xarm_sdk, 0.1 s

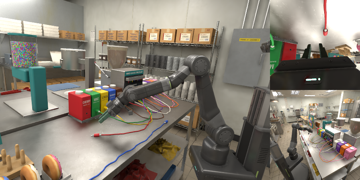R 743 94 80, 68 18 -71, -27 96 0, 27. Base. Camera 508 891 471, 7 -97 -25, -99 -9 7
arm.set_servo_cartesian([743.2, 94.2, 80.4, -179.8, 44.5, -164.4])
arm.set_gripper_position(211)
base.move(0.0, 0.0, 0.0)

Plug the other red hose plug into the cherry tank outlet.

arm.set_servo_cartesian([733.0, 125.3, 78.5, -179.9, 45.1, -154.5])
